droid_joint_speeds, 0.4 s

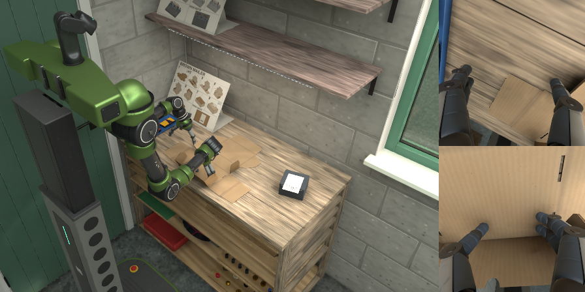R joints -9 10 84 39 -85 101, 523 -84 879, 1 0 -100, -6 -100 0, 80, tips 0 -49 146, 12 48 146, -12 48 146. L joints -1 26 64 26 -77 105, 647 197 895, 2 21 -98, 32 -93 -19, 126, tips 0 76 145, 12 -74 147, -12 -74 147. Torso joints 741. Camera -544 -1166 2274, 58 53 -62, 67 -74 0

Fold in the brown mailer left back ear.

[0.00, 0.00, 0.00, 0.00, 0.00, 0.00, 0.38, 0.000, 0.000, 0.000, 0.000, 0.000, 0.000, 0.000, 0.000, 0.000, -0.10, -0.02, 0.24, -0.04, -0.15, 0.19, 0.00, 0.000, 0.000, 0.000, 0.000, 0.000, 0.000, 0.000, 0.000, 0.000, 0.000]
